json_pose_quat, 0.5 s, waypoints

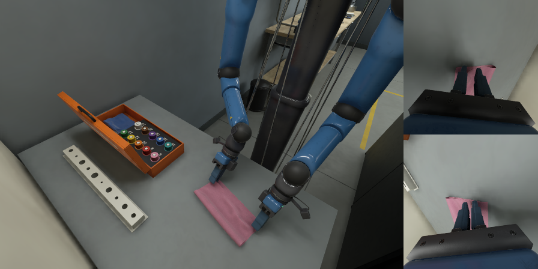R 375 -62 25, 53 -9 -84, -83 15 -54, 10. L 421 162 25, 53 -9 -84, 83 -14 54, 20. Base. Camera 774 164 701, -58 -44 -69, -63 77 4
{"right": {"position": [0.375, -0.062, 0.025], "rotation": [0.185, -0.616, 0.735, -0.213], "gripper": 0.010}, "left": {"position": [0.421, 0.162, 0.025], "rotation": [0.214, 0.732, 0.621, 0.183], "gripper": 0.020}, "base": [0.000, 0.000, 0.000]}

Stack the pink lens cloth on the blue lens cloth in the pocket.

{"right": {"position": [0.366, -0.060, 0.040], "rotation": [0.186, -0.616, 0.735, -0.214], "gripper": 0.021}, "left": {"position": [0.412, 0.164, 0.040]}}
